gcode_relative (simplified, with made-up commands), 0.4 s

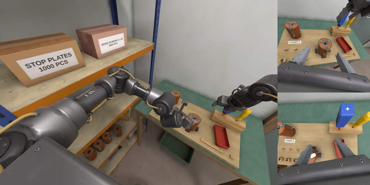R 709 -259 251, 50 0 -86, 2 -100 1, 75. L 562 -75 238, 71 -41 -57, -51 -86 -1, 82. Base. Camera 126 33 741, 68 31 -67, 41 -91 0

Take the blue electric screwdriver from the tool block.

T1 G91 G1 X41.9 Y-55.4 Z5.7 A0.6 B-3.8 C-10.0 S75.0
T2 G91 G1 X1.0 Y-2.5 Z0.7 A-0.1 B-0.4 C-0.5 S82.0
